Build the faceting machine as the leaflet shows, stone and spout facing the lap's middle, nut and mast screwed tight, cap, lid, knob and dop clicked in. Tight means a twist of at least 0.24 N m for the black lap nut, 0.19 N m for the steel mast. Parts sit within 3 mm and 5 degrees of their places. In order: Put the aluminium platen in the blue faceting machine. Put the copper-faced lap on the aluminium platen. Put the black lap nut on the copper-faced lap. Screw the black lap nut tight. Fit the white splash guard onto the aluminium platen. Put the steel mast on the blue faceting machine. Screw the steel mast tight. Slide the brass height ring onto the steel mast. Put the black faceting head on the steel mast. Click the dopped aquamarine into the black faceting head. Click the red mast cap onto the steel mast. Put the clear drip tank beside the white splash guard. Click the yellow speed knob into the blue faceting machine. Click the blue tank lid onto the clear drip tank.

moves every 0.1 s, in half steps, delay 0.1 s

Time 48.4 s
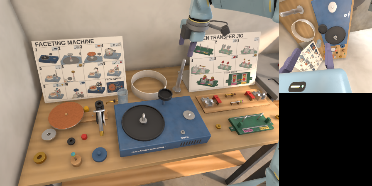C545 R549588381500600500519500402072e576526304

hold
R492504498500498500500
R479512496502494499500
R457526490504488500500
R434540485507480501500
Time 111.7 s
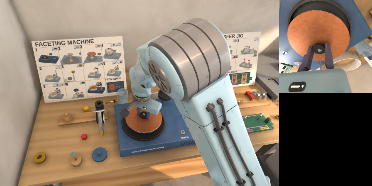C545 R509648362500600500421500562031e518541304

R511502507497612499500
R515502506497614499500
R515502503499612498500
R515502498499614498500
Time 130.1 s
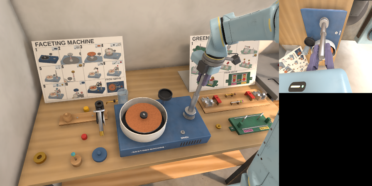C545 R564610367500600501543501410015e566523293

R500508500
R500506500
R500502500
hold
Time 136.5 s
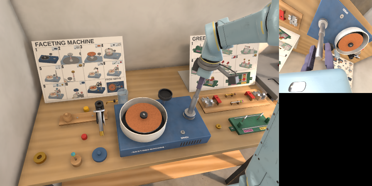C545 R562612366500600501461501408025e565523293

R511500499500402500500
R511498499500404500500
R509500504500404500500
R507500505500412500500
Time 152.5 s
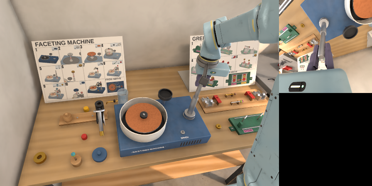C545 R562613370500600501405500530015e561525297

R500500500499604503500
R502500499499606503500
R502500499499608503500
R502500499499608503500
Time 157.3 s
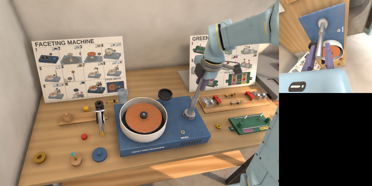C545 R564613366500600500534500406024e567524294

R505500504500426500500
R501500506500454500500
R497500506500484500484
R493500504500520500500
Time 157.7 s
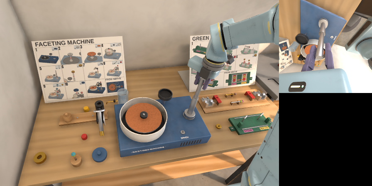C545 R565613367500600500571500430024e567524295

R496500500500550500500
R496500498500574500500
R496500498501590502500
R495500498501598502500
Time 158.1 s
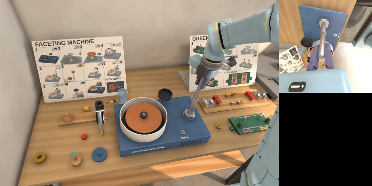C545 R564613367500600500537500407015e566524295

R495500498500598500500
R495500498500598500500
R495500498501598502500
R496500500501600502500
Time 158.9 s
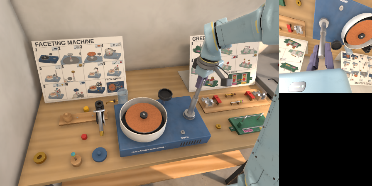C545 R561614369500600500411500455015e562524296

R500500500501602502500e499500503
R500500500498602501500
R502500499498604501500
R502500499499602503500
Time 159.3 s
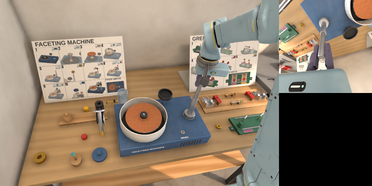C545 R562614370501600501404500529015e561525297

R501500497499602503500
R501500497499604503500
R502500496499608503500
R502500496499608503500
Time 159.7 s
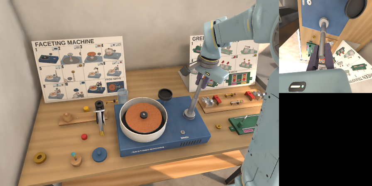C545 R563614371501600500452500588015e558525298

R504500495499608503500
R507500496502610503500
R508500493501610502500e497500495
R507500492501596502500
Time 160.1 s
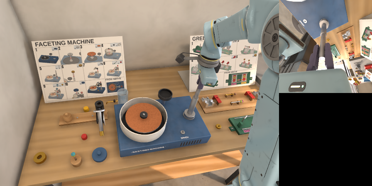C545 R563614371500600500529500596015e556525298

R506500490501578502500
R504500491501548502500
R501500493500518500500
hold
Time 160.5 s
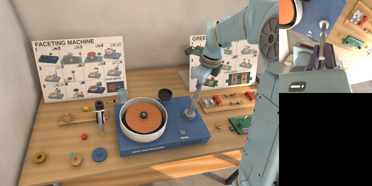C545 R564614371500600500569500572015e555526298

R499500494500502500500
hold
R499500494500502500511
hold
hold
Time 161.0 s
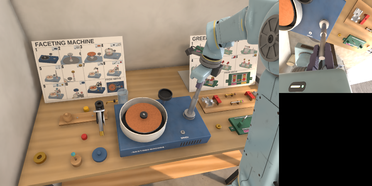C545 R564614371500600500570500571017e555526298

hold
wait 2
R500498496
R500488496
R501474497
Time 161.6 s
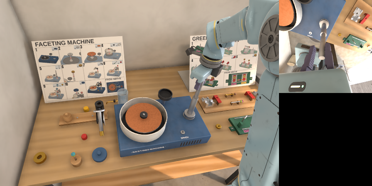C545 R565613371500600500571500571026e556525298

R502454499501498502500
R501438502499496503500
R505426504499490507500
R507422508500484512500
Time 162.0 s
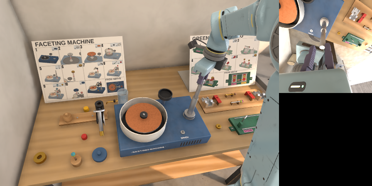C545 R565602371498600500569501573026e559524294

R511434512499476519500
R514462517499468526500
R514508520499464531500
R511552515503462533530
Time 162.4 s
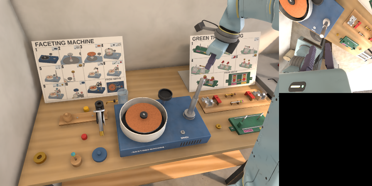C545 R567591374483598498552511585026e561525298

R504588511505462534500
R502608508507462533500
R500616504510464534500
R498614504513466534500e528536578
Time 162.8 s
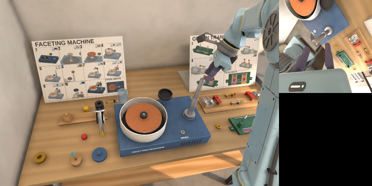C545 R568611376460592493523517596056e563530312

R499616503514466536500
R500614504515466535500
R499600503516472532500
R498590501516476528500
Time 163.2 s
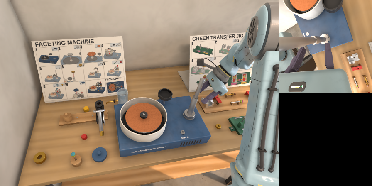C545 R568635376440579490495509599056e571541331

R501562502512484521500
R501536502507490512500
R500518500504494507500
R500510500
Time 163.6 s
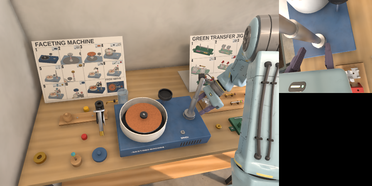C545 R568647376431571488483500599056e577548338

hold
hold
R500500500
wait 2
R496504500
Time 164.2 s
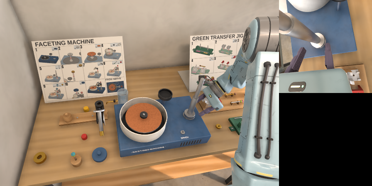C545 R568648376430571488483500598056e577549339

R490510499
R482520496501498497500
R475526493
R475526493
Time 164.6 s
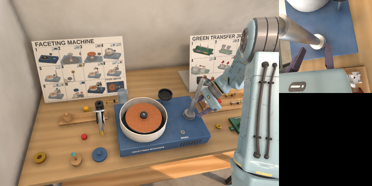C545 R565651376431571487482500598056e575550340

R480522493
R485516494
R493508495
R498504497
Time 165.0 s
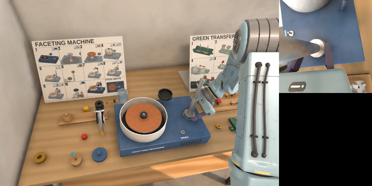C545 R561655374431572487482500598056e573551342

hold
R500500500
R500500500499500498481
hold
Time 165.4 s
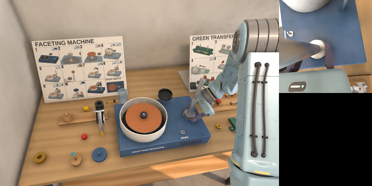C545 R561656374432572487482500598055e573551342

R500500500500500500500
hold
hold
hold
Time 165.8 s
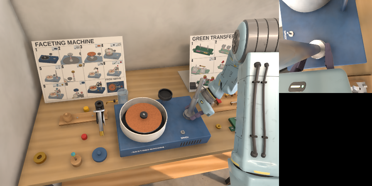C545 R561656374432572487482500598046e573551342

R501500502500504500500
R504500502500514500500
R506500503500528500500
R508500502500536500500
R508498502500536500500
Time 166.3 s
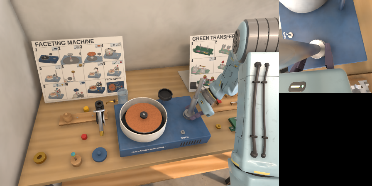C545 R561656374431572494492500600047e573550340

R507498501500532500500
R505498502501526502500e506488487
R503498501501516502500
hold
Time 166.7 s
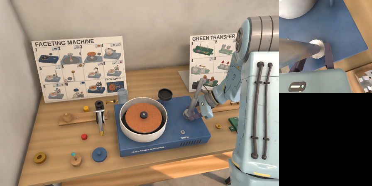C545 R563656375431572508511500599047e574548338

hold
R500498500502502499500
hold
R502498499500506500500
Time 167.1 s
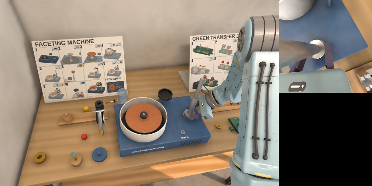C545 R563656375431572509512500599047e574548338

R504498500501518502500
R504498500501526502500
R505498502502526499500
R505498502502520499500
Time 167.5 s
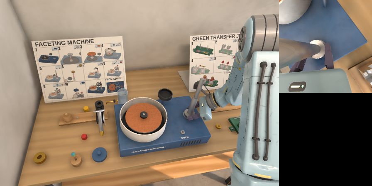C545 R563656374433572519527500596046e573547337

hold
R503498501501504502500
hold
hold
R504498502500514500500
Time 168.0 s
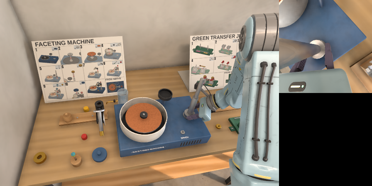C545 R564656374434572522531500595046e573546336

R507498501500526500500
R507498501503530501500
R505498502503526501500
R504498500500518500500
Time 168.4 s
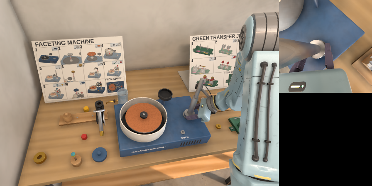C545 R565656374438572531544499590047e572545335

R503498501500510500500
hold
hold
R501498502501504502510
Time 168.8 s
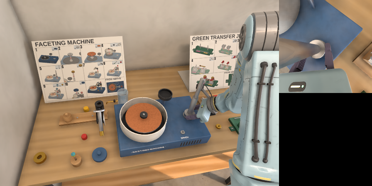C545 R565656374439572533548499588047e571545335

R501498502501504502509
hold
hold
hold
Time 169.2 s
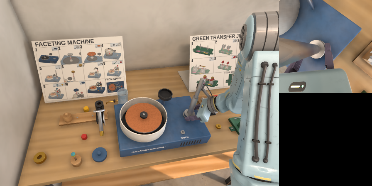C545 R565655374439571535549499587056e571544335

R502498499
R508492498
R516484496
R523468492
R524450486
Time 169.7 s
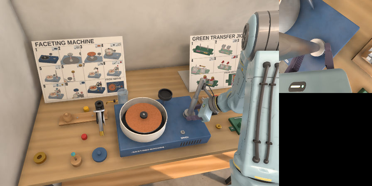C545 R567653374439571535549499587056e573542331

R522430485
R516410491
R509394495
R502384496499498498500
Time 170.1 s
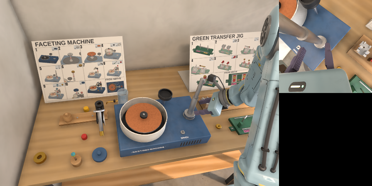C545 R572636371439571535549499587056e572532315

R499378498
R499374498
R496382498
R489386497
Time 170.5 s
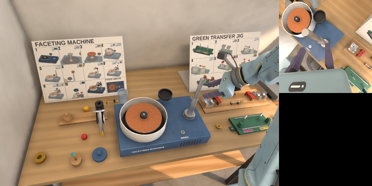C545 R572610371440572535549499587056e571524294

R473402492499496498500
R449428487500492496500
R423456482500488496500
R399478477499484494500
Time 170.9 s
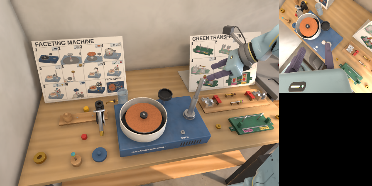C545 R564591369440573532545498589056e571521280

R386496473499482494500
R380502471501482493500
R379500470501480493500
R379500470499480494500
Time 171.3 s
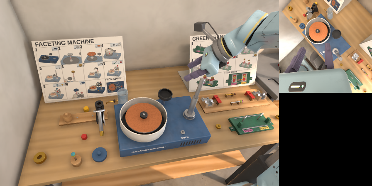C545 R539590363440576524533496594056e570521275

R379502470497480495497
R381502469497480495500
R382500470500480496500
R380500471500480496500
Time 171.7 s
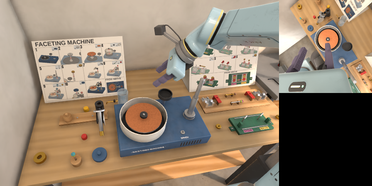C545 R513590357441579514519497598053e566521277

R379500470498480497500
R382502470499480498500
R379500470499478498500
R379500470497478499500e455512542
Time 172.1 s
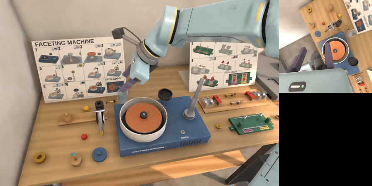C545 R487590350442581504503497600053e557522284

R382506470497480499500e452514545
R391512474500482500500
R397528473500482500500
R409552478498484501500
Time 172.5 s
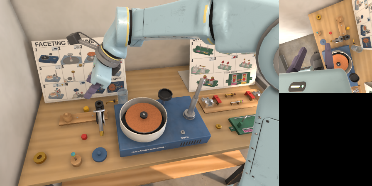C545 R462592344443582495488498599053e545526294

R421574483498486501500
R429592485498488501500
R432602486499490503500
R438602487499490503500
